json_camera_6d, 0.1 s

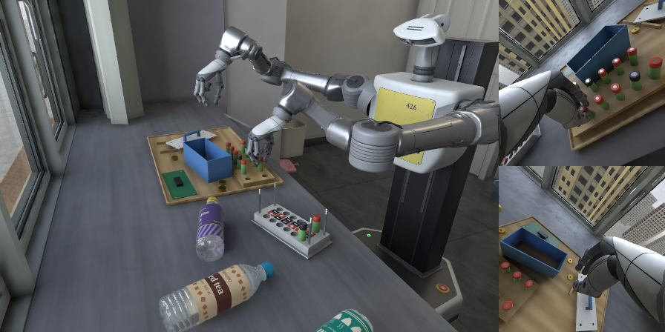R -140 -234 1216, 0 90 43, -88 21 -43, 22, tips 15 31 134, 26 69 135, 7 69 135, -11 43 72. L 37 -24 1104, 0 90 43, 93 -16 32, 12, tips 16 -36 135, 26 -64 136, 7 -64 136, -11 -44 71. Base. Camera 521, 0 -90 -43
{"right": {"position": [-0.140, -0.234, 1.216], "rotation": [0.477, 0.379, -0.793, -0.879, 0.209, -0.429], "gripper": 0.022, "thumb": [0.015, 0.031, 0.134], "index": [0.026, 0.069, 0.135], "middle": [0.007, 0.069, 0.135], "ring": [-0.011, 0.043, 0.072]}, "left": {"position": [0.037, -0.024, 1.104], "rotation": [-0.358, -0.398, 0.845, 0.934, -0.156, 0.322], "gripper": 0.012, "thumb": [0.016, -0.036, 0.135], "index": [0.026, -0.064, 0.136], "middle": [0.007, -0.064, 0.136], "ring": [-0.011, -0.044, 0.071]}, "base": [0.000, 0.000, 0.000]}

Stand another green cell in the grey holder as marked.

{"right": {"position": [-0.140, -0.234, 1.216], "rotation": [0.477, 0.379, -0.793, -0.879, 0.209, -0.429], "gripper": 0.022, "thumb": [0.015, 0.031, 0.134], "index": [0.026, 0.069, 0.136], "middle": [0.007, 0.070, 0.135], "ring": [-0.011, 0.043, 0.072]}, "left": {"position": [0.038, -0.024, 1.104], "rotation": [-0.358, -0.398, 0.845, 0.934, -0.156, 0.322], "gripper": 0.000, "thumb": [0.017, -0.037, 0.134], "index": [0.026, -0.061, 0.135], "middle": [0.007, -0.063, 0.135], "ring": [-0.011, -0.044, 0.071]}, "base": [0.000, 0.000, 0.000]}
